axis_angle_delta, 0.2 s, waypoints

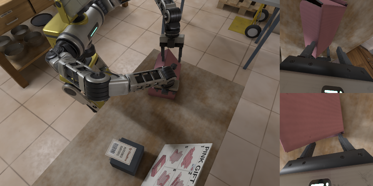R 517 -116 85, -1 30 -95, 100 4 1, 76. L 512 4 198, 13 -31 -94, 99 4 13, 71. Base. Camera 552 -661 846, -17 54 -82, 96 27 -2

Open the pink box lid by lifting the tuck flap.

right position: -0.1 -0.1 -0.8; rotation: -0.82 -0.15 0.56 1.2; gripper: 7.6
left position: 1.4 0.0 0.3; rotation: 0.28 -0.84 0.46 1.1; gripper: 7.0
base: 0.0 0.0 0.0
